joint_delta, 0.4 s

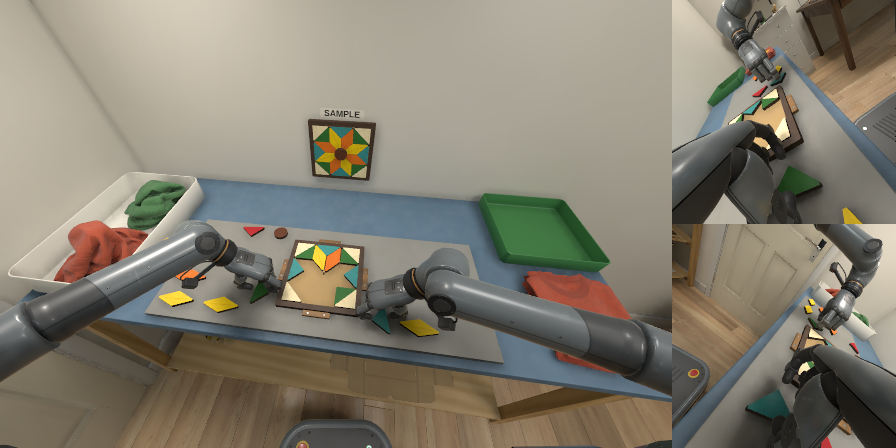R joints 21 68 -52 132 70 -48 -25, 381 -110 34, -1 0 -100, 13 99 -1, 25, tips 17 17 108, 27 75 109, 6 44 75, -13 40 67. L joints 21 65 -38 113 92 -61 -55, 458 197 32, 0 1 -100, -2 100 1, 25, tips 17 -18 108, 27 -75 109, 6 -44 75, -13 -40 66. Torso joints 677. Base. Camera 130 0 632, 68 0 -73, -1 -100 0

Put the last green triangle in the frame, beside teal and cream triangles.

R500500500500500500500499t500500499i500500500m500500500r500500501 L500494495494496502497499t500500500i500501500m500500500r500500499 B500500500
